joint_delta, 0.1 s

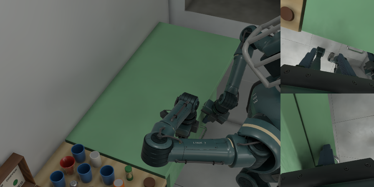R joints 79 33 -122 122 -151 75 12, 393 -128 710, 50 -4 -87, -86 -14 -49, 0. L joints 110 43 -112 130 92 -75 96, 346 144 879, 8 2 -100, 19 -98 0, 64. Torso joints 314. Base. Camera -207 1096 2174, 45 -58 -68, -83 -55 -8

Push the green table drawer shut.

R500499502488501493496501 L499500500498501500498500 B500500500
